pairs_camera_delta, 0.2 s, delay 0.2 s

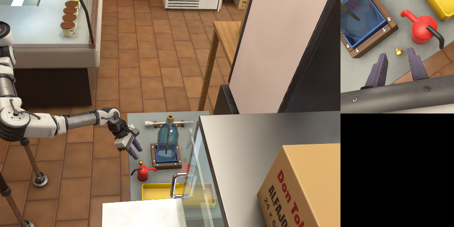R -142 171 1391, 44 73 52, -29 66 -69, 35. Camera 1196, 8 -70 -71

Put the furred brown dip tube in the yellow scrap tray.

position x=+8 y=-73 z=-73 rotation rx=-1.6 ry=+4.2 rz=-7.3
